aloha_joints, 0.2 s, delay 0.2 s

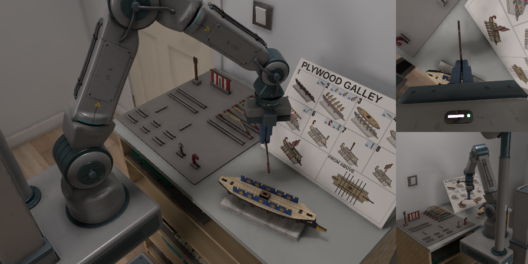R joints 10 23 -19 108 10 51 96, 483 -205 145, 0 0 -100, 76 -65 0, 3. Torso joints 528. Base. Camera -158 -674 840, 50 58 -65, 73 -68 -5
[0.183, 0.407, -0.334, 1.884, 0.174, 0.881, 1.672, 0.03, 0.528, 0.000, 0.000, 0.000]

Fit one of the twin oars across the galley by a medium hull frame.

[0.308, 0.416, -0.446, 1.831, 0.219, 0.952, 1.743, 0.00, 0.528, 0.000, 0.000, 0.000]
